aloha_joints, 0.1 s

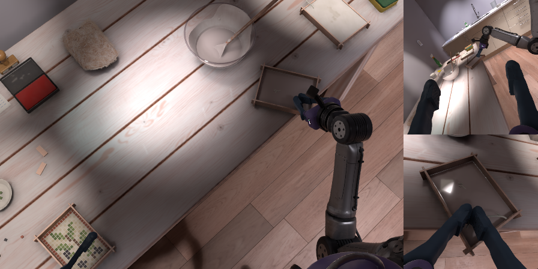R joints 11 -4 38 123 12 -85 154, 475 -461 807, 74 -15 -65, -19 -98 0, 0. L joints 28 23 2 108 110 -88 119, 446 158 1023, -1 -100 -7, -96 3 -29, 100. Torso joints 142. Camera 254 77 1929, 27 -23 -93, -67 -74 -2
[0.495, 0.404, 0.027, 1.887, 1.921, -1.528, 2.071, 1.00, 0.197, -0.070, 0.655, 2.140, 0.210, -1.484, 2.691, 0.00, 0.142]

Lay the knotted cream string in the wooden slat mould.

[0.496, 0.404, 0.027, 1.887, 1.921, -1.528, 2.072, 1.00, 0.205, -0.073, 0.645, 2.133, 0.197, -1.481, 2.694, 0.01, 0.142]
